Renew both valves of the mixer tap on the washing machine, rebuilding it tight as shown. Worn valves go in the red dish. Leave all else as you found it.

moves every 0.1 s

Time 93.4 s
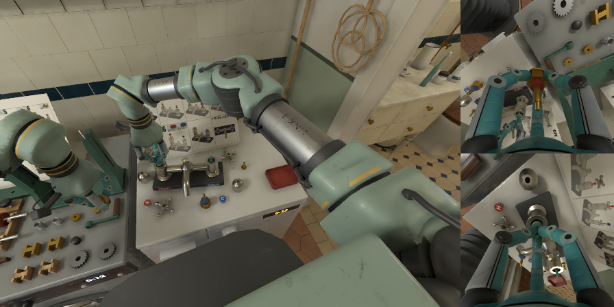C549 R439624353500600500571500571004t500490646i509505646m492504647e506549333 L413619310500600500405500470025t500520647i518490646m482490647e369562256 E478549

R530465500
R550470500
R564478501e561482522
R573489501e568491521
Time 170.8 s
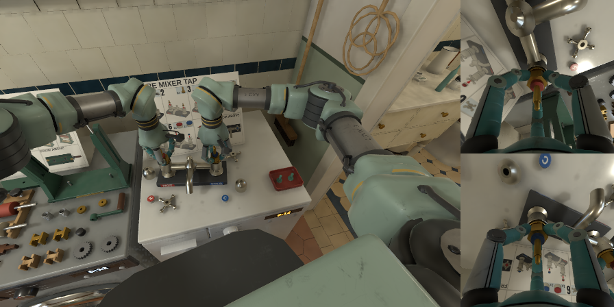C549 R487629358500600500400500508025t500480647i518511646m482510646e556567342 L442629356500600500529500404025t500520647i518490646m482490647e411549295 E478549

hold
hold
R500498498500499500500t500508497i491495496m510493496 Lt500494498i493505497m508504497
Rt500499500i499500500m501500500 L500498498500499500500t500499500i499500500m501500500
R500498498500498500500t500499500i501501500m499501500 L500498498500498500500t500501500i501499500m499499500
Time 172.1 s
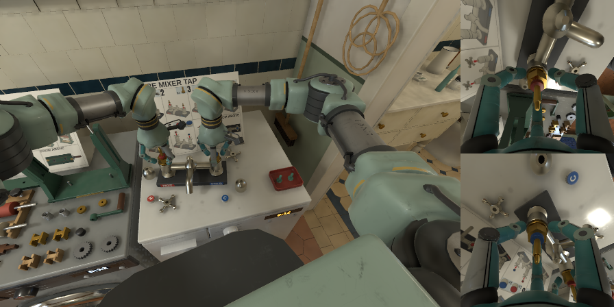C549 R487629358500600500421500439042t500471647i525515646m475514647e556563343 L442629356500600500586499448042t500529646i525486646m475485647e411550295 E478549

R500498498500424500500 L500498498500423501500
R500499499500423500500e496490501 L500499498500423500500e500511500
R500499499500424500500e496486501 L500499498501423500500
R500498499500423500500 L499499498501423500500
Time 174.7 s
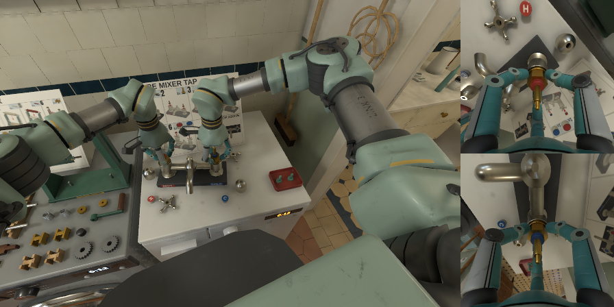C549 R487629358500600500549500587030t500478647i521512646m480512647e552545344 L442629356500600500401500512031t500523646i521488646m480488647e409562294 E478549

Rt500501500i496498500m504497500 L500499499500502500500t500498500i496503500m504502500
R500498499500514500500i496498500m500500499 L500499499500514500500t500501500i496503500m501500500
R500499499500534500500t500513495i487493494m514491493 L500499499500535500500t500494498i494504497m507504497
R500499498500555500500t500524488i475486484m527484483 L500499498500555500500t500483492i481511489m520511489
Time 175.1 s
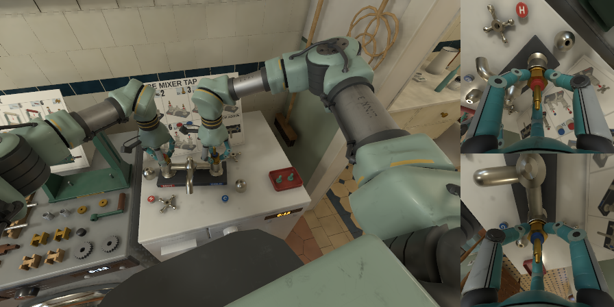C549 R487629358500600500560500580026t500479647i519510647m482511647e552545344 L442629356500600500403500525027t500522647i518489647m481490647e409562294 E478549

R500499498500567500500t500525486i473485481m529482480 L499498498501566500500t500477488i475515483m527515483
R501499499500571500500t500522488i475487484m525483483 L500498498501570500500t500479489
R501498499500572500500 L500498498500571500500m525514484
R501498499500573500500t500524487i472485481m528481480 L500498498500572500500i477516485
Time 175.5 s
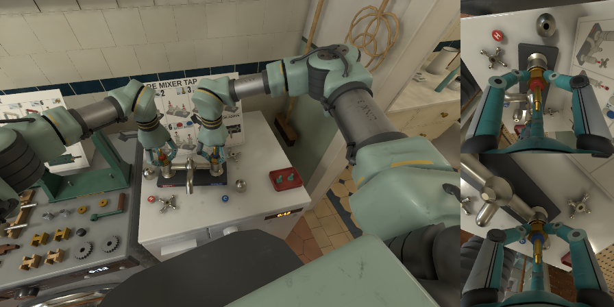C549 R487629358500600500598500517024t500481647i518510646m483511646e553548344 L442630356500600500446500584024t500520646i516489646m482490646e409559294 E478549

R501498498500573500500t500527485i469483478m531480477 L500498498500572500500t500478489i476517483m527515482
R501498498500573500500t500529482i467482474m533478473 L500498498500572500500
R501498498500573500500t500527485i469484478m530480477 L500497498500572500500t500480490i477516485m525514484
R501498498500573500500t500529482i467482474m533478473 L500497498500572500500e504497501
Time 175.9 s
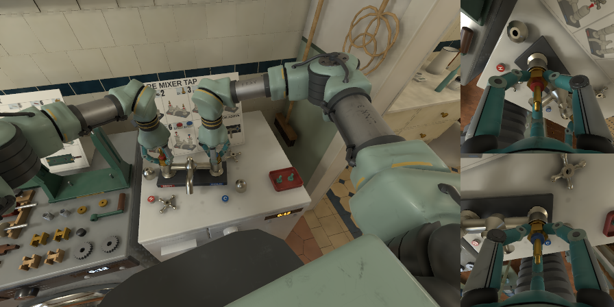C549 R487629358500600500581500441024t500481646i518510646m483511646e554552344 L442630356500600500522500598024t500520646i517489646m482490646e410555294 E478549

R501498498500572500500 L500498498501572500500t500477488i474518482m528516481
R501498498500572500500 L500498498501572500500t500474485i471519478m531517477
R500498497500572500500t500527485i469484478m531480477 L500498498501572500500t500475487i472519480m530517479
R500498497500573500500t500528484i468483477m532479476 L500497498500572500500t500480490i478516485m525514484
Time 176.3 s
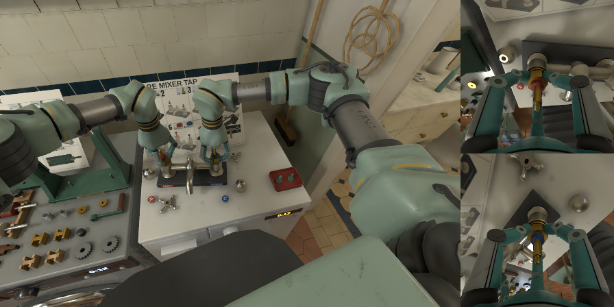C549 R487630358499600500514500401024t500481646i517510646m483511646e556556343 L442630356500600500585500552024t500520646i517489646m483490646e410554294 E478549

R500498497500573500500t500525486i471485480m529480479 L500497498500572500500
R500498498499573500500t500528483i468483476m532479475 L500497498500572500500t500478489i476517483m527515483
R500498498499573500500t500529482i467483475m533478473 L500497498500573500500t500479489i477517484m526514484
R500498497499561500500i466484475m532477474 L500497498500561500500t500477488i476519482m530514481
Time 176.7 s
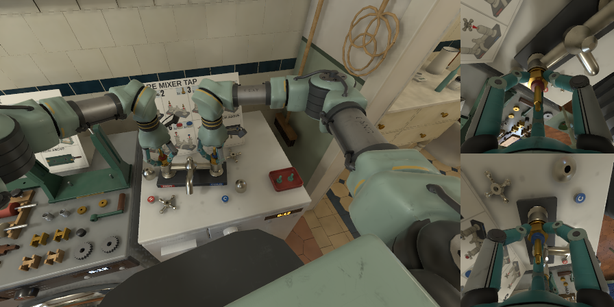C549 R487630358499600500446500416024t500481646i519508646m484512646e556561343 L442630356500600500599500485024t500520646i515488646m481492646e411552295 E478549

R501498497500540500500i464485474m529475474 L500498497500540500500t500474486i475522479m534514477
Ri462487474m527473475 Lt500471483i474525476m539514473
Rt500528483i460490474m524470476 Lt500472483i477527477m541511473
Li479528478m542510473
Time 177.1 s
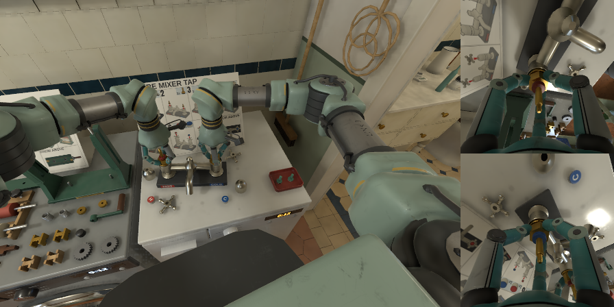C549 R487630358499600501416500446025t500482646i523505646m490516645e556563342 L443630356500600500583500445025t500520646i510486645m477496646e411551294 E478549

Ri458492473m522468475 Li480529478m542509473
R500498497500500500500 L500498497500500500500
Rt501528483i457493473m522466475 Lt499472483i480531477m543508472
hold
Rt501528483i456494473m521465475 Lt499472484i481532477m544507472
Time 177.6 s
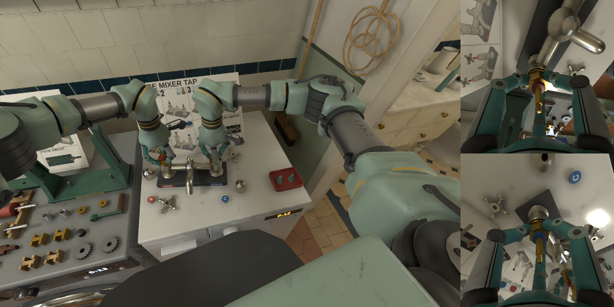C549 R487630358499600501416500445024t500482646i523505646m489515645e556563342 L443630356500600499584500446025t500520646i511486645m477495646e412551295 E478549

R500498498500500500500t501528483i456495472m521465474 L500498497500500500500
Rt501528483m520464474 Lt499472484i481533477m544506472
Rt502528483i455496472 Lt499472483i482534476
Rt502528483m520463474 Lt498472483m545505471
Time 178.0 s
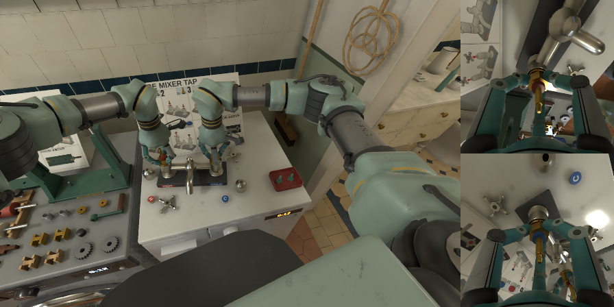C549 R487630359500600500417500444024t500482646i523506646m489515645e556563343 L443630356500600499585500447025t500520646i511486645m478495646e412551295 E478549

R500498498500500500500t502528483i455497472 L500498498500500500500t498472483i482535476
Rt502528483m520462473 Lt498472484m545505471
Rt502528483i455498472m519461473 Lt498472484i482536476m545504471
Rt502528483i454498472 Lt498472484i483536476m546504471
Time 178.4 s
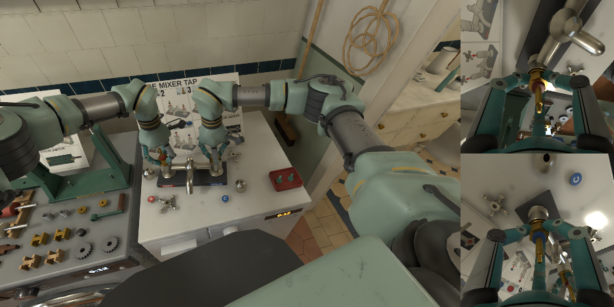C549 R487630359500600500418500443024t500482646i522506646m488515645e556563343 L443630357500600499586500449024t500520646i512487645m478494646e413551296 E478549

Rt502528483i454498471m519460472 Lt498472483i483536475
R500498498500503500500t501517492i470497486m518476484 L500498497501503500500t499484492i488523488m530505485
R501498496500504500500t500502499i497500499m501497499 L499498496501505500500t500498499i499502499m503500499
R501498495500505500500t500499500i501501500m499501500 L499497495t500501500i501499500m499499500
Rt500498500i501502500m497501500 Lt500502500i502499500m498498500
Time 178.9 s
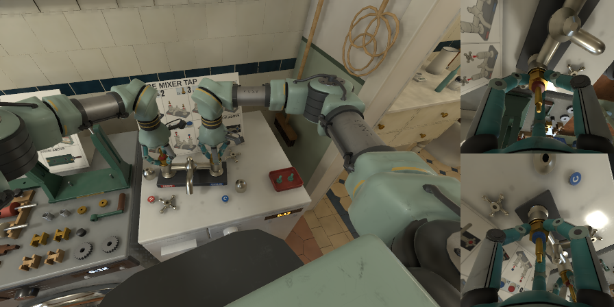C549 R487630358500600500417500444028t500479647i524506646m487517646e556563343 L443630356500600499585500447028t500522646i513484646m476494647e412551295 E478549

R501495496500501500500t500497500i502502500m497500500 L498495496501501500500t500503500i503500500m498498500
R500489497t500494499i505505500m492501499 L499489497t500507500i508499500m496495500
R500480498t500484499i511510500m483505499 L499480498t500517500i518494500m490490500
R499471498t500485500i508510501m481504500 L499471498t500513500i519496500m492490500
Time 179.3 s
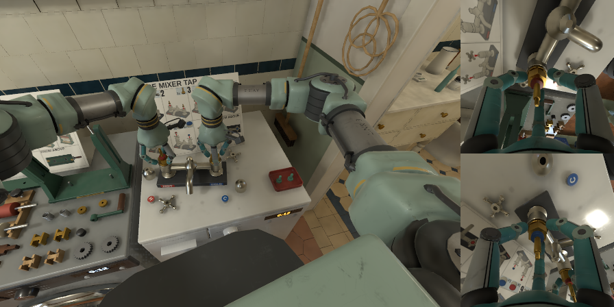C549 R487627358500600500416500445043t500471646i528511646m479518646e556562343 L442627356500600500584500446043t500531646i521482646m472489647e411549295 E478549

R500463498t500491500i505507500m488502501 L499462499t500507500i512498500
R500456499m496499501 L500456498i504501500m498496500
R502459492500496500500 L496458504500492500500m500498500
R505473479500488500500i500501500 L489471514500475500500
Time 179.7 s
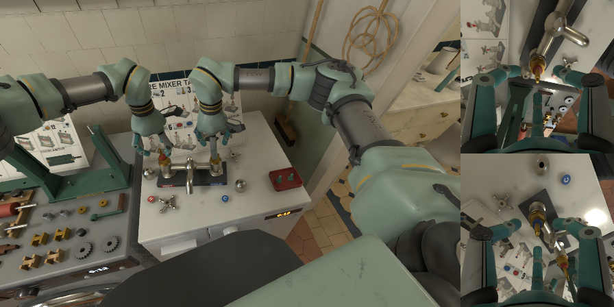C549 R487615358500600500417500445060t500462646i533518646m467520647e557554344 L442615356500600500585500447060t500538647i533481646m467481647e410541294 E478549

R511495466500479500500 L479492521500457499500
R519518461500473499500 L471515522500444499500
R527535464500469499500 L466534514500438500500
R533546471500468500500 L465546503500436500500
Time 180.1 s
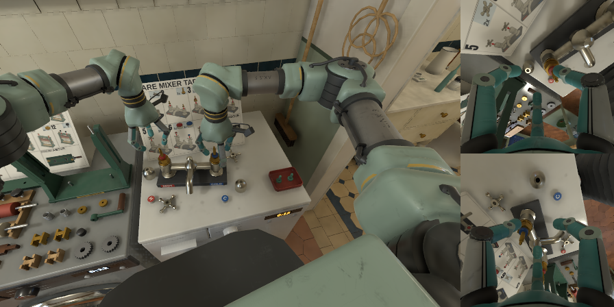C549 R492617347500600501434500425060t500462646i533519646m467519647e562555343 L434616363501600500600499497060t500538647i533481646m467481647e414545296 E478549

R537550479499468500500 L467551493500436501500
R539552488499468500500 L471553484500436500500
R537549495500470500500 L477551481501439501500
R531545500500473500500 L483547482501444500500
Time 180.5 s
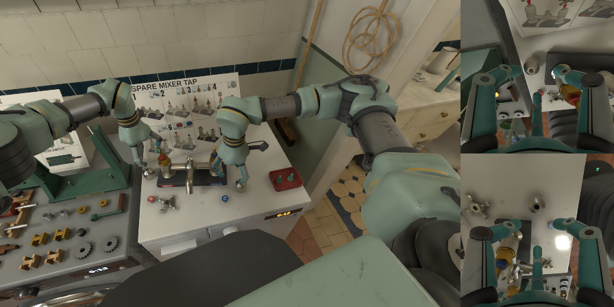C549 R504634343500600500464500407060t500462646i533519646m467519647e574563340 L424633361500600499578500563060t500538647i533481646m467481647e408556294 E478549

R522535502500479500500 L490537486501456500500
R513521502 L495523491500473500500
hold
L500502498500496500500
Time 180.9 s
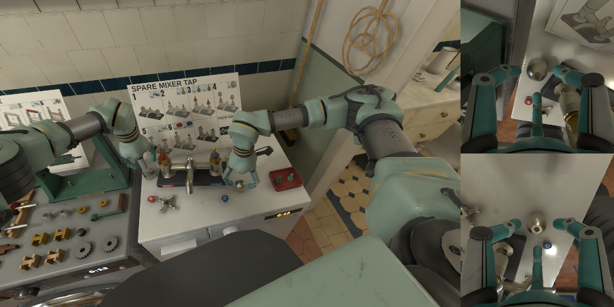C549 R510643344500600500482500402060t500462646i533519646m467519647e578566338 L422643358500600500549500587060t500538647i533481646m467481647e405563292 E478549

R500499498 L500499498
hold
hold
hold
R499509499t500503500i497499500m503498500 L500509498t500497500i498501501m503502500
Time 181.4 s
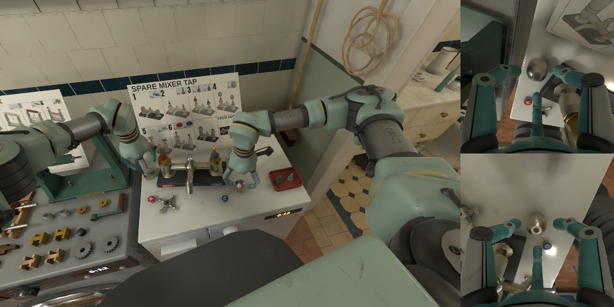C549 R510643344500600500482500402060t500462646i533519646m467519647e578566338 L422644358500600500547500588060t500538647i533481646m467481647e405563292 E478549

R499520499t500504500i496498500m504497500 L500519498t500495500i497502501m505503500
R499526499t500504500i496498500m504497500 L500527497t500495500i496502500
R499525499t500504500i496498500m504497500 L500525497t500495500i495503500m505503500
R499519499t500504500i496498500m504497500 L499519497t500495500i495503500m505503500
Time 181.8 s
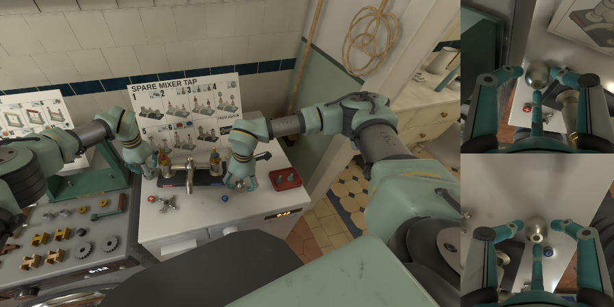C549 R510650344500600499482499402050t500467646i529517646m472516647e577571338 L422651358500600500547500588049t500532646i529483647m472484647e407568292 E478549

R500513498t500504500i496498500m504497500 L500513498t500495500i496503500m505503500
Rt500504500i496498500m504498500 Lt500495500i495503500m505503500
R500502498t500504500i496498500m505498500 L500502498t500495500i495503500m501500500
Rt500499500i496498500m505498500 Lt500498499i496502498m504502498
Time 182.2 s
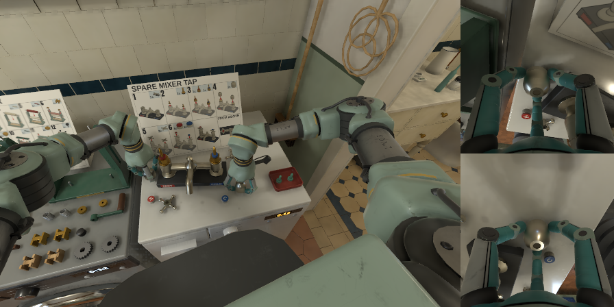C549 R510654344500600500482500402041t500471647i525515647m476514647e577573337 L422654358500600500547500588041t500527647i525485647m475486647e408570292 E478549

Rt500502499i497498499m504498498 Lt500493497i489506495m512507495
Rt500508497i490494496m510494495 Lt500490495i486508493m516509493
R500498499t500515495i484490492m517490492 L500498498t500490496i486508494m515508494
R500492499t500516494i482489491m518489491 L500492498t500489496i485508494m516509493
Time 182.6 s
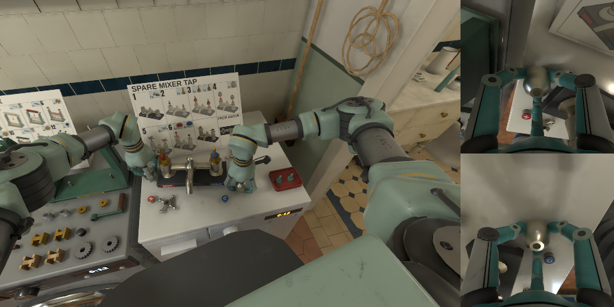C549 R510654343500600500482500402038t500472646i523514646m478513646e577573337 L422654358500600500547500588038t500527646i524486646m477487646e409570292 E478549

R499483499501498500500 L500482498t500487496i483509493m518510492
R497465500501491500500 L501465498t500486495i481510492m520511491
R495448502500482500500 L502448498
R490435505500475500500 L505434497t500488495i483509492m518510492
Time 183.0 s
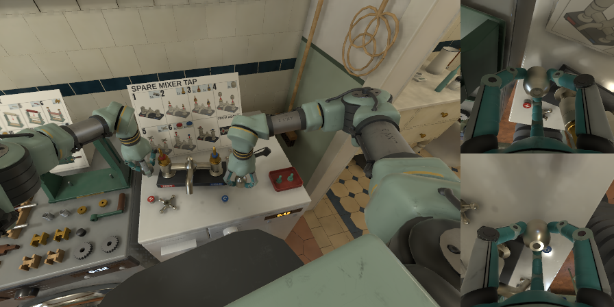C549 R509644344500600500493500400038t500472646i523514646m478513646e577568338 L422644358500600500547500588038t500526646i524486646m477487646e406564292 E478549

R484429508500470500500 L508427497t500486494i481510491m519511490
R477429512500468500500 L515426496
R471431516500468500500 L520427496m520510491
R465435520500468500500 L529431496
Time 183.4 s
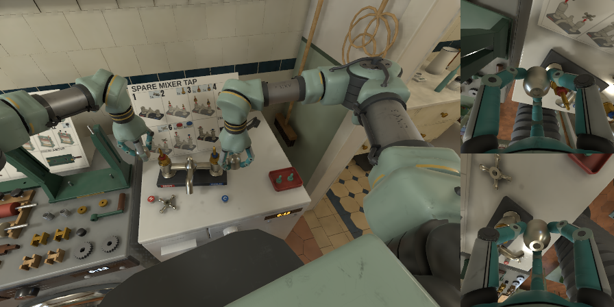C549 R502622349500600500527500404038t500472646i523514646m478513646e573553341 L427621357500600500547500588038t500526646i524486646m477487646e403549291 E478549

R460442523500469500500 L536438496
R458459524500470500500 L541460495
R461478523500473500500 L540484495e520496510
R472502516500481500500 L529509496
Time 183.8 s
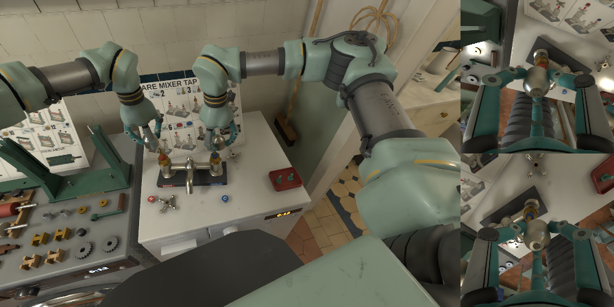C549 R489609357500600499557500418038t500472646i523514646m478513646e560542343 L439609356500600500547500588038t500526646i524486646m477487646e408539293 E478549

R485519509 L516524497
R495527502 L506529498
R499527499 L501527498
R500520498501500500500 L501521498
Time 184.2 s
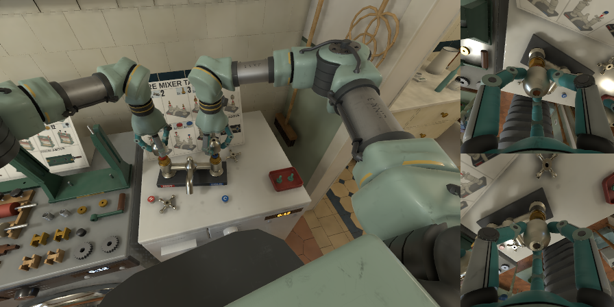C549 R487617358500600499561500421038t500472646i523514646m478513646e555546343 L442618356500600500547500588038t500526646i524486646m477487646e409545294 E478549

R500515498 L500515497
R500508498
Ri483489492m516489492 L499503498
hold
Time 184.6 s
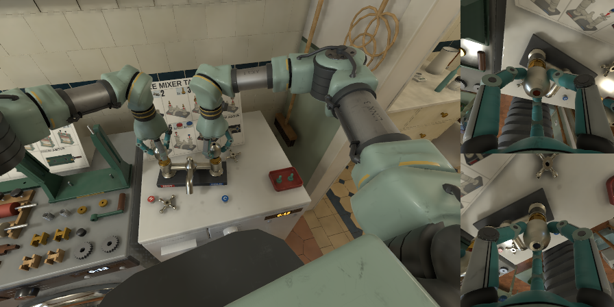C549 R487621358500600500561500421038t500472646i523514646m478513646e555548344 L442621356500600500547500588038t500526646i524486646m477487646e409548294 E478549

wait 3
L501499498
R500499497
R500501497 L501501498
R500504497 L501503498
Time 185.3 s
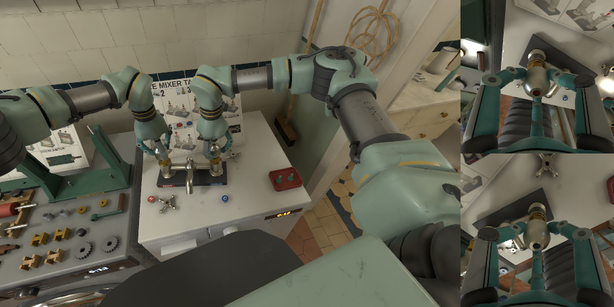C549 R487621358500600500561500421038t500472646i523514646m478512646e555549344 L442621356500600500547500588038t500526646i524486646m477487646e410548294 E478549

R500505498 L500505498i480509492
R499506498 L500506498
R499506499 L500506498
R499506499 L500506499
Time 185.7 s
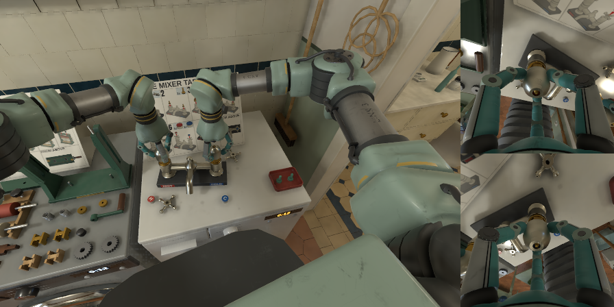C549 R487624358500600500561500421038t500472646i523514646m478512646e555550344 L443624356500600500547500588038t500526646i524486646m477487646e410550295 E478549

R500504499i483488492m516489492 L500504499
R500502499 L499502500
L499500498
R499499498 L499499497
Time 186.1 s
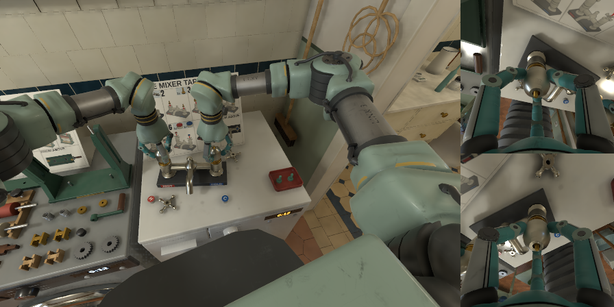C549 R487625358500600500561500421038t500472646i523513646m478512646e555551344 L442625356500600500547500588038t500526646i524486646m477487646e410551295 E478549

R499499497 L500499496
R500499496 L500499496
R501499497 L501499497
R502499499 L502499498
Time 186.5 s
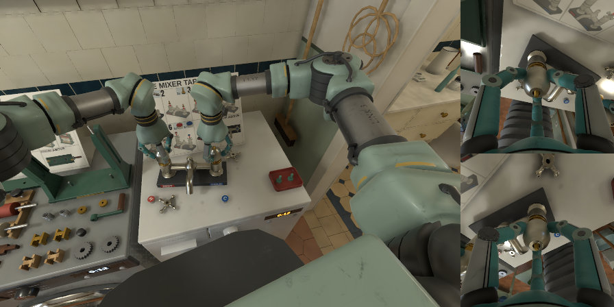C549 R487625357500600500561500421038t500472646i523513646m478512646e555551344 L442625356500600500547500588038t500526646i524486646m477487646e410551295 E478549

R501499499 L501500499
R500500499 L500500498
R499502499 L499502498
R499504499 L499504498
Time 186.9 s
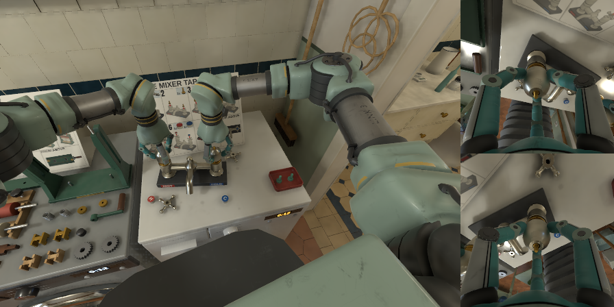C549 R487626358500600500561500421038t500472646i523513646m478512646e555552344 L443626356500600500547500588038t500526646i524486646m477486646e410551295 E478549

R499505499 L500506498
R500506498 L500506498
R500506498 L500506498
R500506498i484487491 L500506498
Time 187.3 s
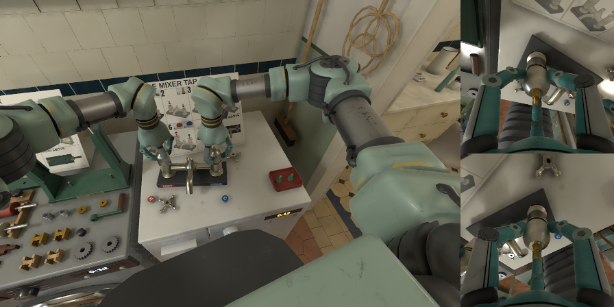C549 R487628358500600500561500421038t500472646i523513646m478512646e555553344 L443628356500600500547500588038t500526646i524486646m477486646e410553295 E478549

R500506498 L500506498
R500506498 L500505498
L500504498
hold
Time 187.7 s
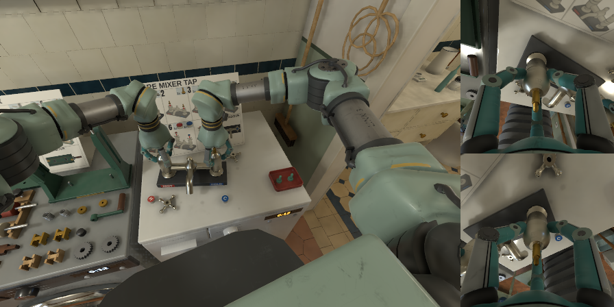C549 R487630358500600500561500421038t500472646i523513646m478512646e555554344 L443630356500600500547500588038t500526646i524486646m477486646e410554295 E478549

hold
R500499499500499500500t500511496i488491494m512492495 Lt500490496i484508493m516507493
Rt500504499i496497499m504497499 L500500498500499500500t500497499i494503498m506503498
R500499499500498500500t500499500i501500500m499500500 L500500498500498500500t500501500i501500500m499500500
R500498499500498500500t500498500i502501500m498501500 L500499498t500502500i502499500m498499500
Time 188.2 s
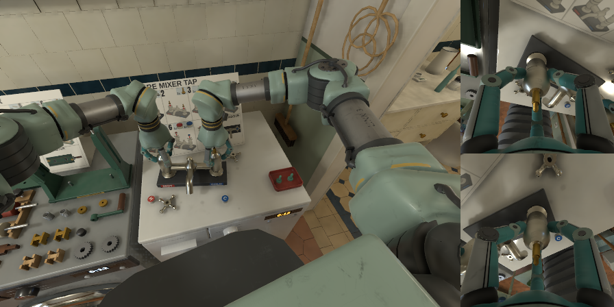C549 R487630358500600500562500422040t500471646i524514646m477513646e554555344 L443630356500600500546500589040t500527646i525485647m476486646e411554295 E478549

R500493499t500497500i503501500m497502500 L500493498500498500500t500503500i502498500m497499500
R500484499t500496500i503502500m497502500 L499484498t500504500i503498500m497498500
R500473498t500488500i510506500m488507500 L499472498t500512500i510494500m489494500
R499463498i511507500m488507500 L499463498t500513501i511494500m488493500
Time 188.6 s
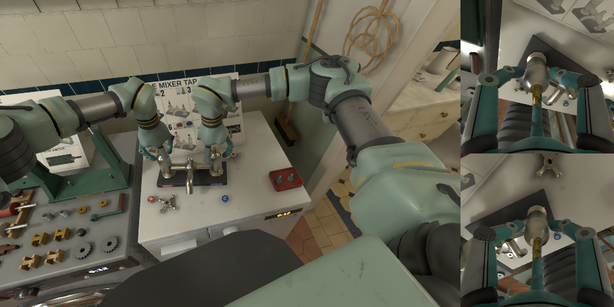C549 R487627358500600500563500422052t500464646i529516646m472516646e555552344 L442627356500600500545500589051t500533646i530482647m472483647e410552295 E478549

R499455498t500492500m490506500 L500455498t500510501
R502453498500499500500 L500451496500499500500t500505500i504498500
R513465500500495500500 L502455486500494500500
R526485503500491500500 L503465472500487500500
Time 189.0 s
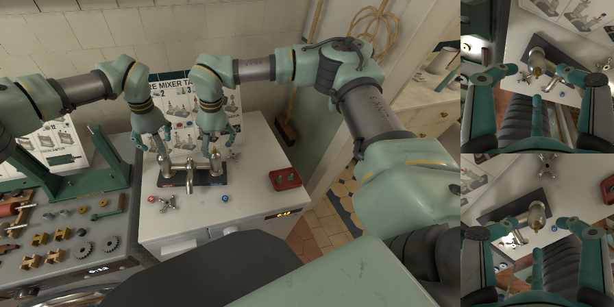C549 R487615358500600500564500423070t500457646i537521646m462521646e557544343 L442615356500600500544500590071t500543647i538478647m462478647e409542294 E478549

R536509508500487500500 L505488457500481500500
R538527514500485500500 L506511449500477500500
R535540519500484499500 L507532447500476500500
R529546524500484499500 L506544449500476500500
